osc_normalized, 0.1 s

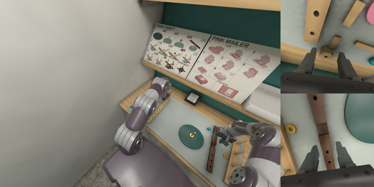R 544 -211 62, 0 0 -100, -16 99 0, 44. L 660 311 50, 43 8 -90, -20 98 0, 54. Base. Camera 0 55 810, 47 46 -75, 70 -72 0

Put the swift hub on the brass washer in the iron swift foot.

[0.000, 0.000, 0.000, 0.000, 0.000, 0.000, 0.06, 0.037, 0.001, -0.033, 0.000, 0.000, 0.000, -0.14, 0.000, 0.000, 0.000]
